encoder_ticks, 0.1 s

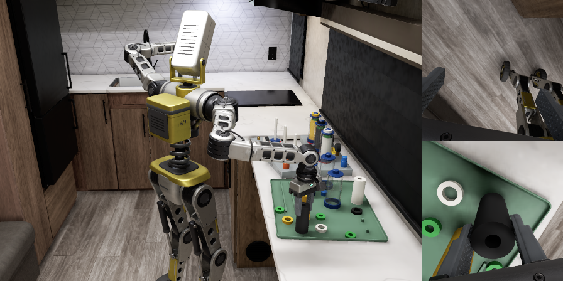R joints 93 142 -100 102 -94 83 58, 39 -617 93, 0 0 -100, -99 12 0, 44. L joints -7 116 17 106 117 -91 22, 359 395 295, 0 0 -100, 0 -100 0, 110. Torso joints 479. Base. Camera -1020 -1314 862, 62 69 -38, 74 -67 -1
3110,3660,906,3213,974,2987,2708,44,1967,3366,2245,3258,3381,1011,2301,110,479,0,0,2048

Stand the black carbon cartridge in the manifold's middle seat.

3088,3663,950,3225,995,3013,2711,34,1968,3365,2244,3258,3380,1011,2300,110,479,0,0,2048
